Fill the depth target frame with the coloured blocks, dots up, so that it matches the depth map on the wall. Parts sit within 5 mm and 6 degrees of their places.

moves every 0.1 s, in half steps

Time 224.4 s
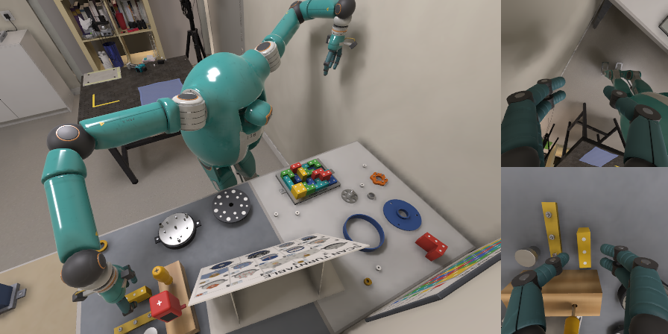C550 R411676283499600500454500589042t500470645i512529646m488529646e386592350 L588622500500600500441500420056t500537646i512464646m488464647e555586563

R499524498t500503500i500498500m500498500
R500516500t500507498i500494499m500494499
R501510502t500502500i500499500m500499500
Rt500508498i500494499m500494499
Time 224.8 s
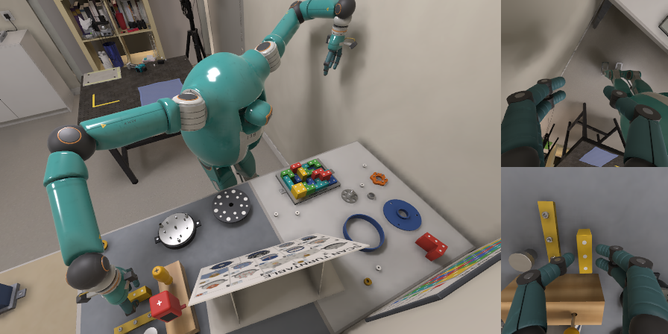C550 R411680283499600500454500589031t500476645i512524646m488524646e387592349 L588622500500600500441500420056t500537646i512464646m488464647e555586563

Rt500499501i500499501m500499501
Rt500503500i500497500m500497500
Rt500497502i500501501m500501501
Rt500498501i500501500m500501500
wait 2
R499502498t500506500i500495500m500495500
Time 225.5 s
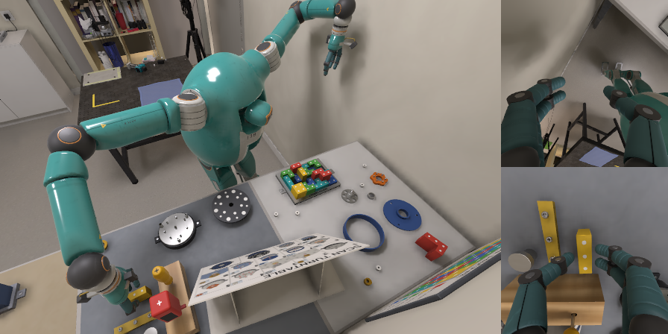C550 R411680283500600500454500589030t500476646i512523647m488523647e387592349 L588622500500600500441500420056t500537646i512464646m488464647e555586563

R497506499t500506500i500495500m500495500
hold
Rt500506500i500495500m500495500
Rt500506500i500495500m500495500
Rt500501500i500498500m500495500
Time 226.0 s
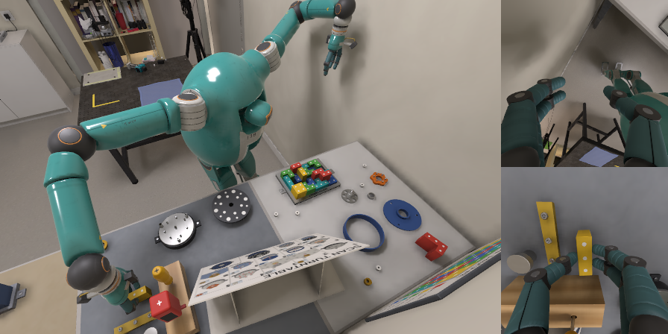C550 R410680283500600500454500589019t500483646i512518647m488518647e388592349 L588622500500600500441500420056t500537646i512464646m488464647e555586563

Rt500506497i500496498m500496498
R500496500t500512495i500492497m500492497
R500474500t500517492i500489495m500489495
R500444500t500516493i500489496
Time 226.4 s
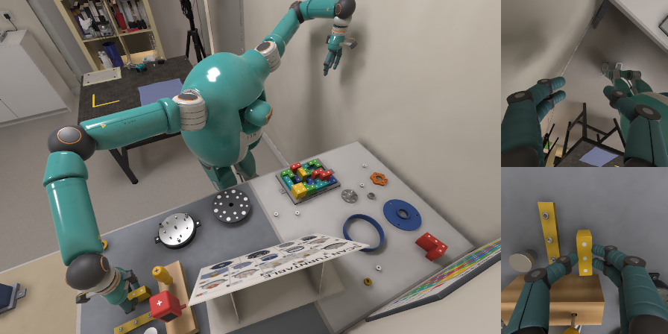C550 R410678283500600500454500589017t500484646i512517646m488517647e387591349 L588622500500600500441500420056t500537646i512464646m488464647e555586563

R500410500500498500500i500488496m500488496
R500386500502494499500
R500376500502482499500
R500374500500470500500
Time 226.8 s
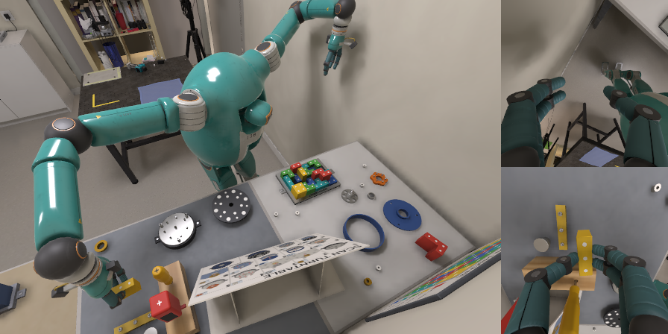C550 R410655283500600500449500586016t500484645i512517646m488517647e384589354 L588622500500600500441500420056t500537646i512464646m488464647e555586563

R502376499500462500500e501496502
R503378501502460499500e508498491
R508382504502458499500e514494485
R517388507501456502500e518494479
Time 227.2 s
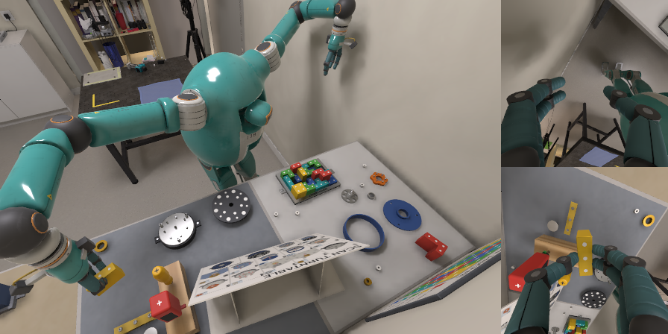C550 R410629284501600499426501568016t500484645i512517646m488517647e385588353 L588622500500600500441500420056t500537646i512464646m488464647e555586563

R549412520501452502500e520498479
R579442535502450499500e517498482
R597472544502450499500
R602488546500450500500
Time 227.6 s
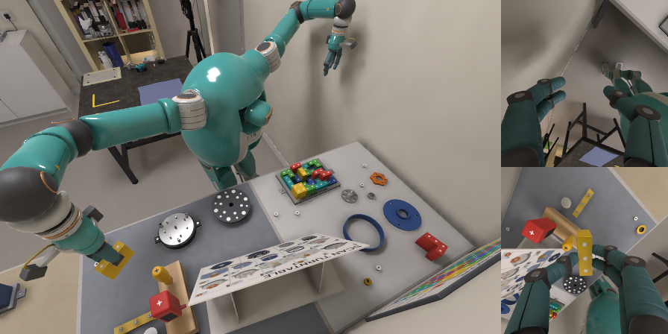C550 R425615291500600499407501538016t500484645i512517646m488517647e388588350 L588622500500600500441500420056t500537646i512464646m488464647e555586563

R604500546500448500500
R604502546502446499500
R604500546502446499500
R602500546502444499500
